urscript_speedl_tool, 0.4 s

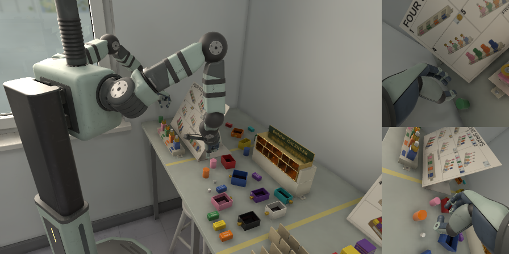R 92 593 894, 0 100 -1, 33 1 94, 12, tips 14 22 90, 14 56 91, 6 37 62, -8 34 55. L -145 583 1399, 0 100 -1, -91 0 -42, 22, tips 12 -22 104, 20 -57 106, 5 -57 105, -8 -33 56. Base. Camera 708, 1 46 89, 100 -2 0

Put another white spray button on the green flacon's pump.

speedl(in_tool([-0.084, -0.060, 0.106, 0.00, -0.01, 0.58]), a=5) # right
rq_move(217) # right
set_thumb([0.000, 0.000, 0.000]) # right
set_index([0.000, 0.000, 0.000]) # right
set_middle([0.000, 0.000, 0.000]) # right
set_ring([0.000, 0.000, 0.000]) # right
speedl(in_tool([0.000, 0.000, 0.000, 0.00, 0.00, 0.00]), a=5) # left
rq_move(185) # left
set_thumb([0.000, 0.000, 0.000]) # left
set_index([0.000, 0.000, 0.000]) # left
set_middle([0.000, 0.000, 0.000]) # left
set_ring([0.000, 0.000, 0.000]) # left
set_base([0.000, 0.000, 0.000])
